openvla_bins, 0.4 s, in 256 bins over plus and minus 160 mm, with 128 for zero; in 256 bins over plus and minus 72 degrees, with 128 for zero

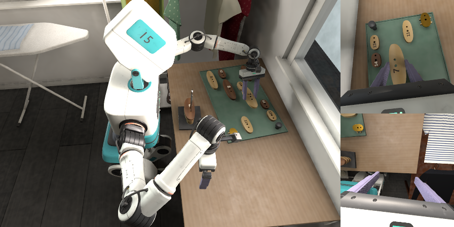R 114 195 815, 2 59 81, -2 81 -59, 128. L 460 -98 1301, 10 85 52, -98 18 -10, 53. Base. Camera 1866, -2 -59 -80

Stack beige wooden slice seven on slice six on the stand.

128 128 128 128 128 128 255 69 119 91 128 131 132 80 128 128 128
